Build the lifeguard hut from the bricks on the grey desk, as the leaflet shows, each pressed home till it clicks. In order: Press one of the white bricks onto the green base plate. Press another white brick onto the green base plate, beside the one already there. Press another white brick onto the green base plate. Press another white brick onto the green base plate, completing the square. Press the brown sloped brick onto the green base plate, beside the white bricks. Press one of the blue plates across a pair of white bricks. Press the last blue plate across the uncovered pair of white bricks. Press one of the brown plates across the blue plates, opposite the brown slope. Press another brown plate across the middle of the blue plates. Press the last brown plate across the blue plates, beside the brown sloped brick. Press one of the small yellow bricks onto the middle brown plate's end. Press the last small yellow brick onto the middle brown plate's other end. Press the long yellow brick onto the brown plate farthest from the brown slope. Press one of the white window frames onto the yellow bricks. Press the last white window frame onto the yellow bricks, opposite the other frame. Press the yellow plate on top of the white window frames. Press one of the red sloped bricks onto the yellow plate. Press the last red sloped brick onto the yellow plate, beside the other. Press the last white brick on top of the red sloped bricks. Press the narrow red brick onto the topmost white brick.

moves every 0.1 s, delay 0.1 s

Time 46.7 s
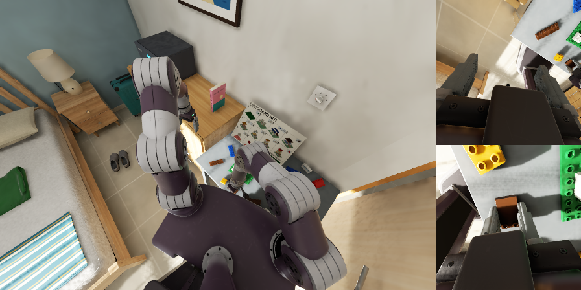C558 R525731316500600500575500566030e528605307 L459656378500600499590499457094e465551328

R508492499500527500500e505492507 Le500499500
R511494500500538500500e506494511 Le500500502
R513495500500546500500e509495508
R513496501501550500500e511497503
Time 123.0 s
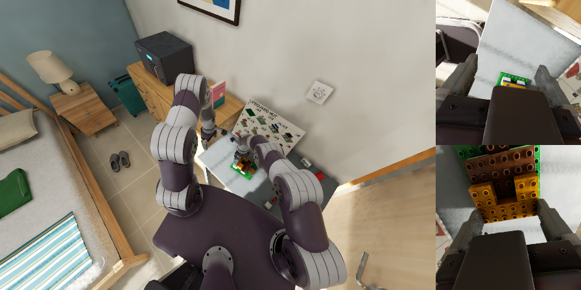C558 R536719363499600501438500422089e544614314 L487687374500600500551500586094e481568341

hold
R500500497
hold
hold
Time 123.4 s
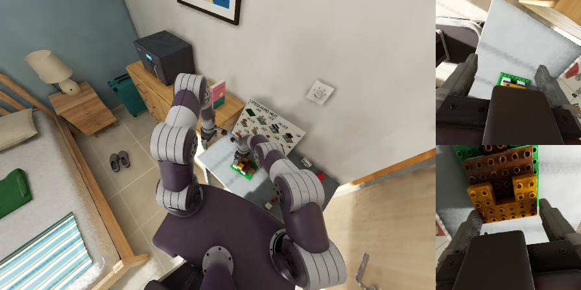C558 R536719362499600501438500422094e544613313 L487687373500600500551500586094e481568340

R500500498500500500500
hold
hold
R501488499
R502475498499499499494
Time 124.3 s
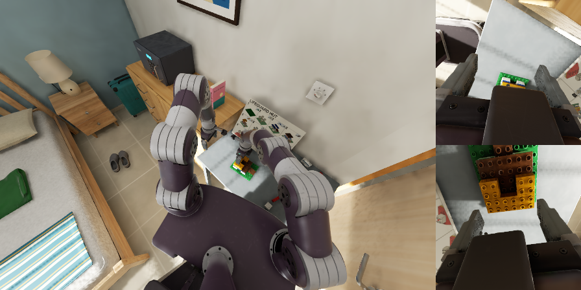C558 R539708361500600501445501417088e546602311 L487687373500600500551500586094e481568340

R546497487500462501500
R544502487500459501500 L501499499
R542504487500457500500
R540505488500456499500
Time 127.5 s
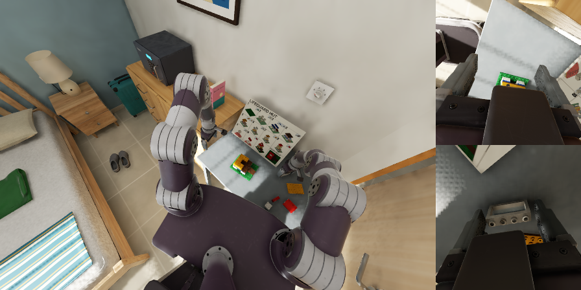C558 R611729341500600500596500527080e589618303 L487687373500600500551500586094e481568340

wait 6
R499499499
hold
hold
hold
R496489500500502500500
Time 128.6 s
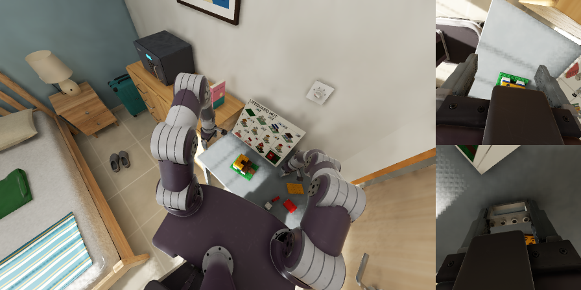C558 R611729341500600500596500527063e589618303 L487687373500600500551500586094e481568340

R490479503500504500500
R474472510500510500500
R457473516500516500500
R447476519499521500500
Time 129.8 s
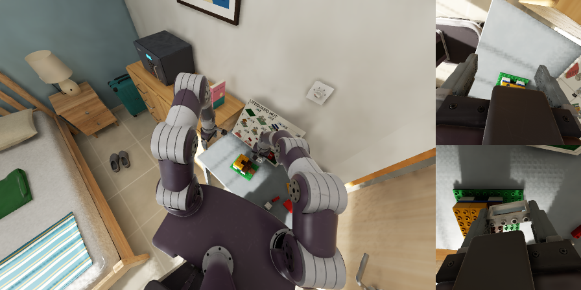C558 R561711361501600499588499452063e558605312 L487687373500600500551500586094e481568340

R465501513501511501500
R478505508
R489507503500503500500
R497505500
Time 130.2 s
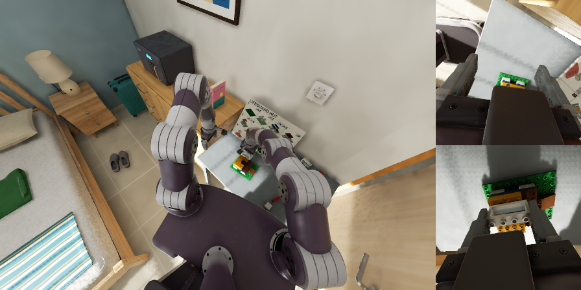C558 R546711367500600500579499438063e550610314 L487687373500600500551500586094e481568340

hold
hold
R500499499
hold
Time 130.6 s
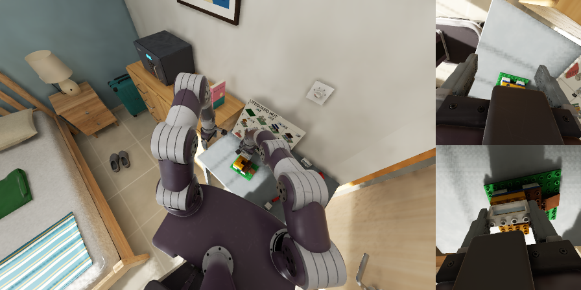C558 R545713367500600500578499437063e549611314 L487687373500600500551500586094e481568340

R501501500501500501500
R502502501
R502502500500500501500
hold
R501501499
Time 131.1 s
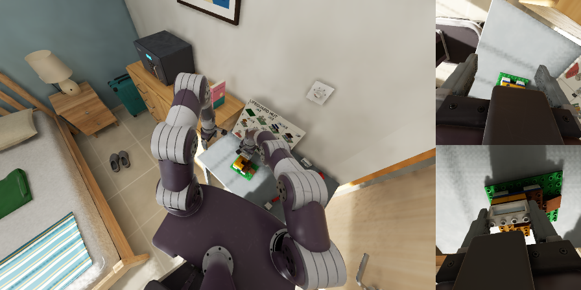C558 R545714368499600500578501437063e549612314 L487687373500600500551500586094e481568340

hold
R501501498
R500502498
hold
hold
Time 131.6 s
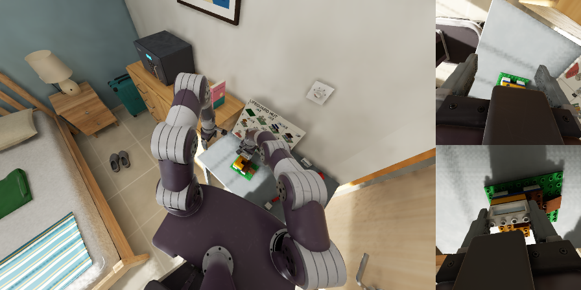C558 R545714368499600500578501437063e550613314 L487687374500600500551500586094e481568340

R501504498
R501506498
R500508498
R500507498
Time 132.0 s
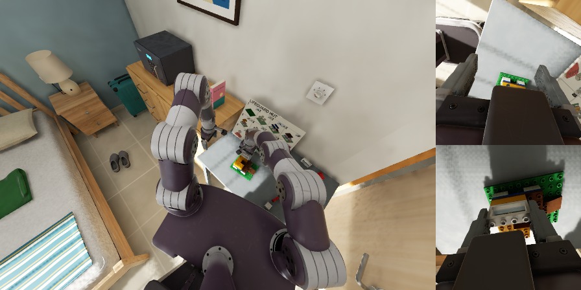C558 R546715368499600500578501437063e550614315 L487687374500600500551500586094e481568340

R500507498
R501507498500500500500
hold
hold
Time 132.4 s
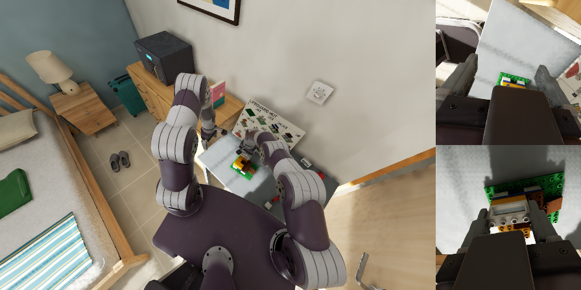C558 R546715369499600501578501438063e550614315 L487687374500600500551500586094e481568341

R500503498
R500500498500500500511
hold
hold
R500498498
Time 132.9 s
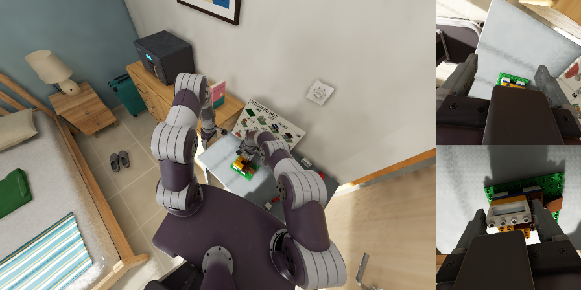C558 R545715368499600501578501437074e550614314 L487687373500600500551500586094e481568340

hold
hold
R501499499
hold
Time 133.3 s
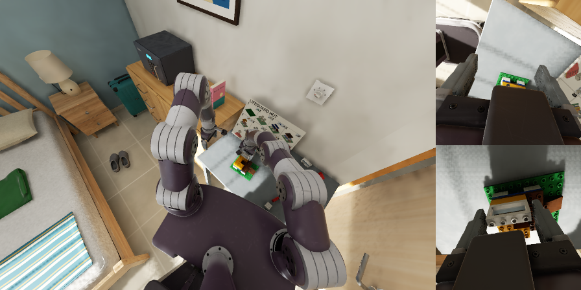C558 R545715368499600501578501438074e550613314 L487687373500600500551500586094e481568340

hold
R500486499500500499500
R501471499
R503456498500502499500
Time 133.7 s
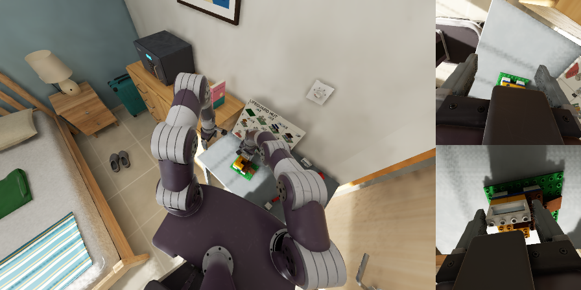C558 R545713368499600500578501438074e549612314 L487687373500600500551500586094e481568340

R508451496500504499514
R522467491501507497500
R538493484501511496500
R548516480502514495500
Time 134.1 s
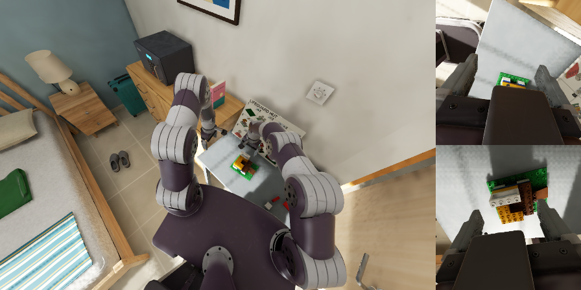C558 R550697366502600502575500433088e551596311 L487687373500600500551500586094e481568340

R549526481503515495500
R538524484502511496500
R525517488501506497500
R513509493500503498500
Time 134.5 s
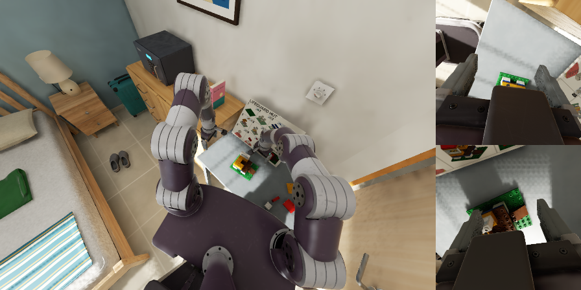C558 R567705359508600504561498421088e559598310 L487687373500600500551500586094e481568340

hold
hold
hold
B503497504
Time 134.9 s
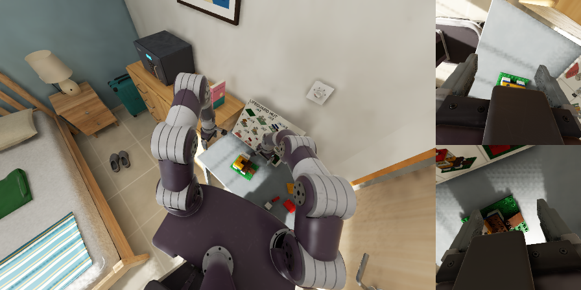C558 R571708358509599503559497419088e561599309 L487687373500600500551500586094e481568340

B511488517
B522476533
B530467545
R505501500500500501500 B534463550
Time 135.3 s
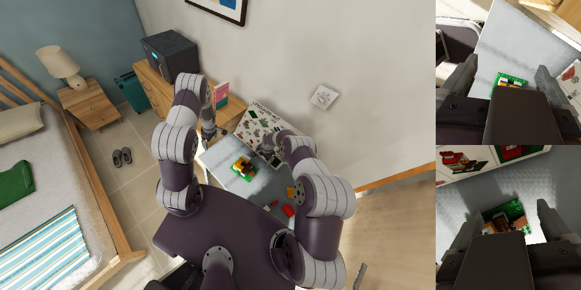C558 R573707359510599504559497419088e562600309 L489687374500600500551499586094e483568341

B532466547
R498499499 B523474535
B512487519
hold
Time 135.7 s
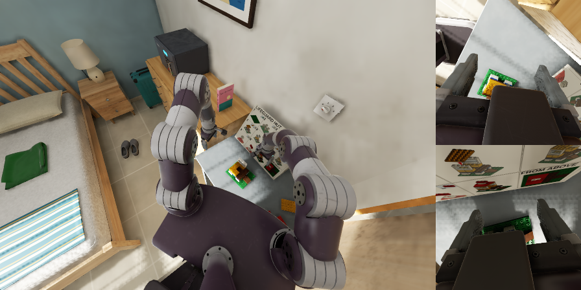C558 R569708357509600503559498419088e558599308 L486687373499600500551500586094e478568339

hold
hold
hold
hold
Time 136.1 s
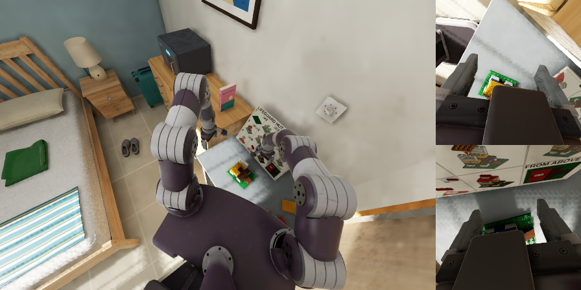C558 R571707358510599504559497419088e562599310 L488687374500600500551500586094e482568340

hold
hold
hold
R501499487
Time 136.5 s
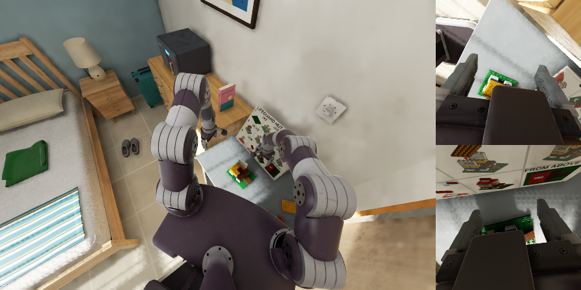C558 R571708358509600504559497419088e561599309 L487687373500600500551500586094e481568340

R505501474501501502500
R512503457502503504500
R518503445502504504500
R525504440502504503500
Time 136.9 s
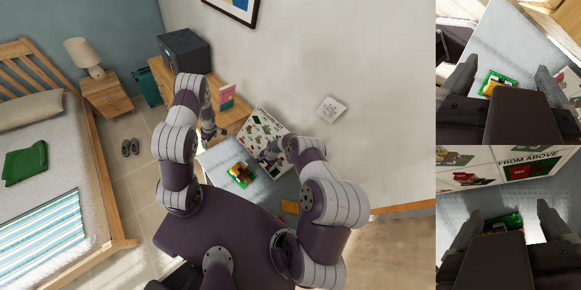C558 R574709345506600506557501418088e564595305 L487687373500600500551500586094e481568340

R532505442502505501500
R541506447502506498500
R548506454501506496500
R556507465500506495500
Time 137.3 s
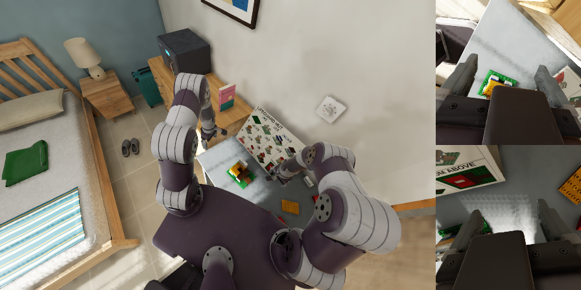C558 R589711323506599509550505414088e574589296 L487687374500600500551500586094e481568340

R562507476500507495500
R566506489500507495500
R568505500499507495500
R568505511499506495500
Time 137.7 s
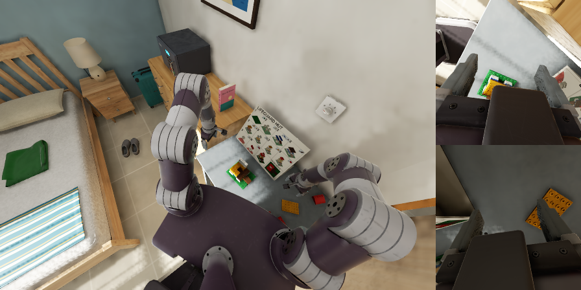C558 R614714315513599509542503409088e588593289 L487687374500600500551500586094e481568341

R565505519500505495500
R557504523500504496500
R547502523500503497500
R532500518
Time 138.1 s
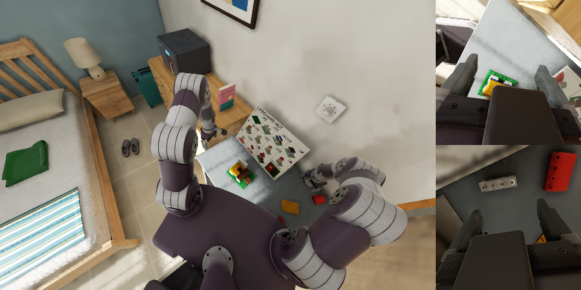C558 R639717322517598507536500407088e600602290 L487687374500600500551500586094e480568340

R519499513501501498500
R509499506
R503499502
hold
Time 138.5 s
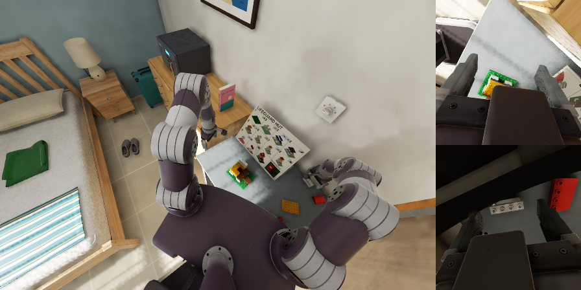C558 R646717326519598507535500406088e604607291 L487687373500600500551500586094e481568340

hold
R497506501500500500492
R495513502
R495523501
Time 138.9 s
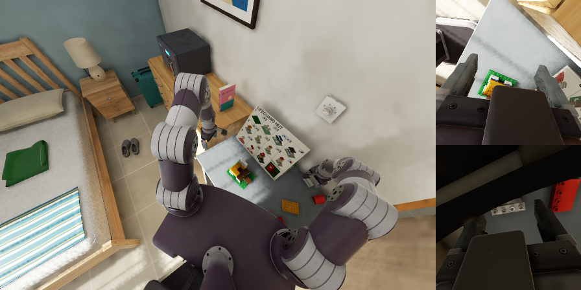C558 R646719327519598507535500406080e604608292 L487687374500600500551500586094e481568340

R498527500
R499521499
R499510499
R500502499
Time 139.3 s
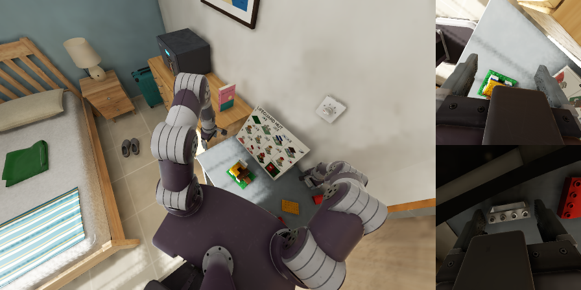C558 R645728327519598507535500406080e604617292 L487687373500600500551500586094e480568340

hold
hold
R499499500500500500473
hold
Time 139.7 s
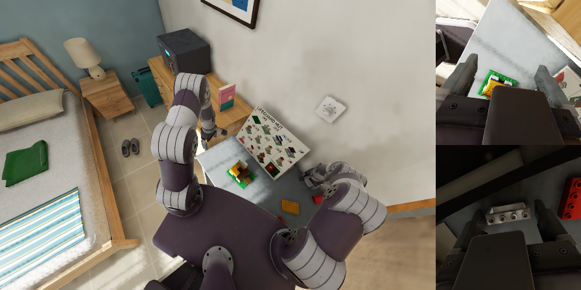C558 R645728327519598507535500406078e604618292 L487687373500600500551500586094e481568340

hold
hold
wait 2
R494494497500498500500
R486489494499494500500
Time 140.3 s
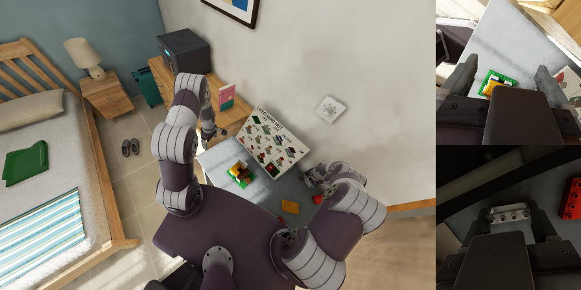C558 R645728327519598507535500406063e604618292 L487687373500600500551500586094e481568340

R471487489497485500500
R458488485495476500500
R451489485494470501500
R449490487494466501500
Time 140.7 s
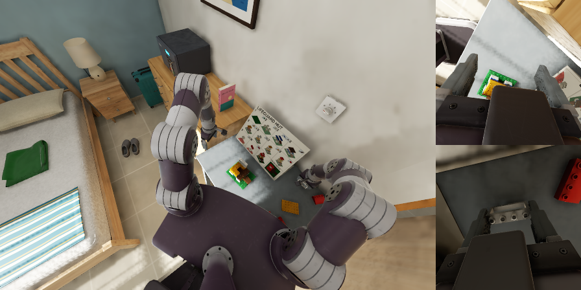C558 R632723323518598507558496418063e599609292 L487687373500600500551500586094e481568340

R451491490494463502500
R452492492493461502500
R454492494493460502500
R455492495494460501500
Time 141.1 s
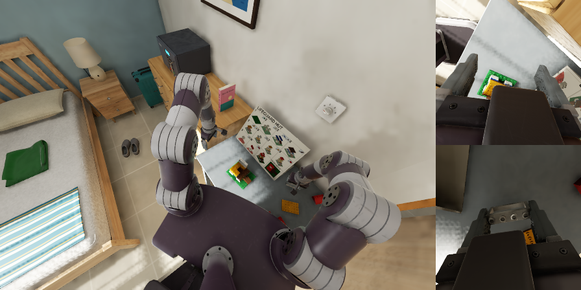C558 R612720320513599507591491460063e591600294 L487687374500600500551500586094e481568340

R456493497495459502500
R456494498495458502500
R457493500495458502500
R458493501495458502500
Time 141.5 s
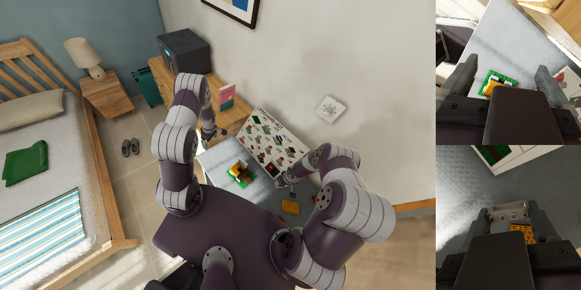C558 R594717319509599505598491519063e582594298 L487687374500600500551500586094e481568340

R458494502495458502500
R458494503496457502500
R459494505496457502500
R459494506496458502500 L500499499
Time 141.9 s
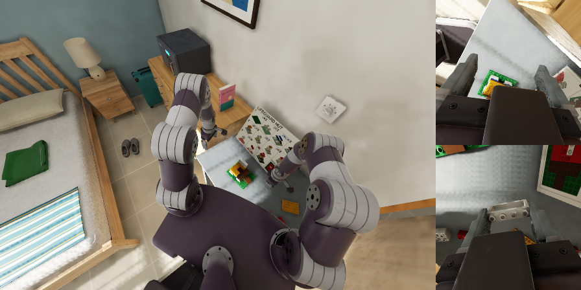C558 R577714321505600502569495572063e572590305 L487687374500600500551500586094e481568340

R461495507496461502500
R464495508497464502500
R471496507497471502500
R481498504498481502500
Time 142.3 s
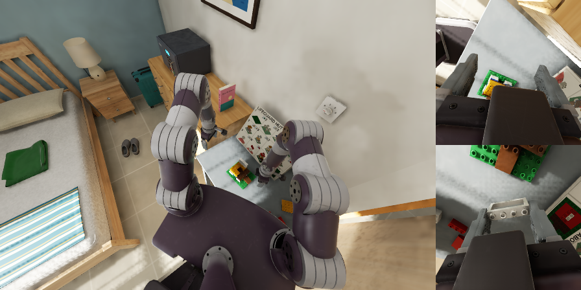C558 R561712325503600499521501598063e560586314 L487687374500600500551500586094e481568340

R487499502499488503500
R489499502499490503500
R489499503499490502500e494500499 Le500502499
R489499504499490502500e494503496
